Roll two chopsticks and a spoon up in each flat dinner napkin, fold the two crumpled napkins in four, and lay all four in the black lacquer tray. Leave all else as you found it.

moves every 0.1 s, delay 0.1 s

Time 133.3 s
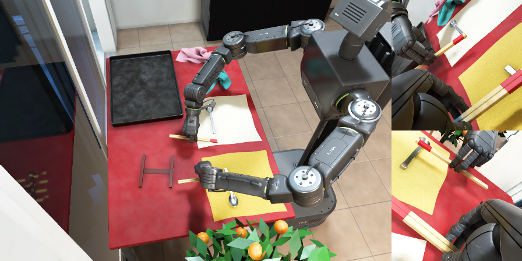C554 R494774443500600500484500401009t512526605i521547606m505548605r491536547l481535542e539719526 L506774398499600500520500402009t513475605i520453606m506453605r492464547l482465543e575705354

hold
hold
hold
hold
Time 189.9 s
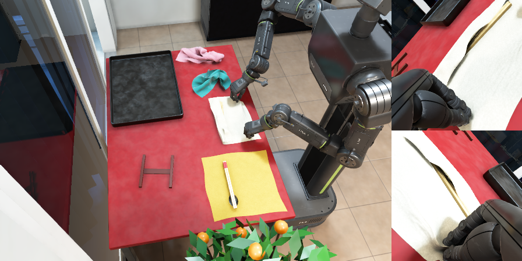C554 R544785507500600500409500460000t512530606i521540605m506542607r491536547l482535542e585703579 L555785454500600500599500490000t514463605i521459605m506462605r492464547l482465542e641750410

Lr500502504l500501504
Lr500502506l501502505
Lt499497499i499502500m500500499r500501505l501502504
Lt499495498
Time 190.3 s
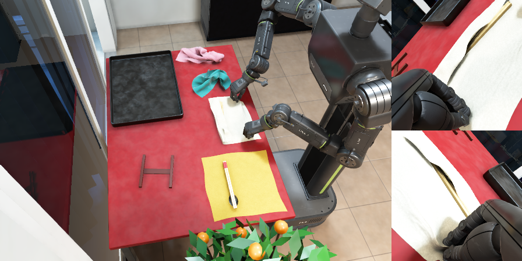C554 R544785507500600500409500460000t512530606i521540605m506542607r491536547l482535542e585703579 L555785454500600500599500490000t513464605i521457606m505459605r492466553l482467547e640750410

Li499503499m500501500l500500501
Lt499500499i500498500m500497501
Lt499512501i501487502m501486502r500500501l500500501
Lt500522500i501478501m501479501r500500502
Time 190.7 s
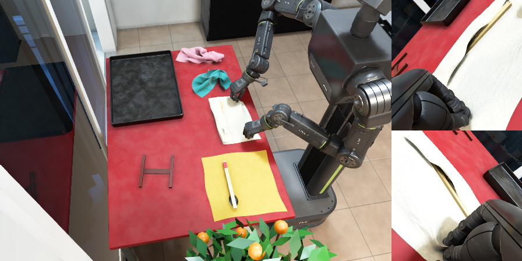C554 R544785507500600500409500460000t512530606i521540605m506542607r491536547l482535542e585703579 L555785454500600500599500490000t512467605i520457606m505455605r492466554l482467549e641750410

Lt500523500i502476500m500479500l500500501
Li499484498m499485499l500500501
Li499491498
hold
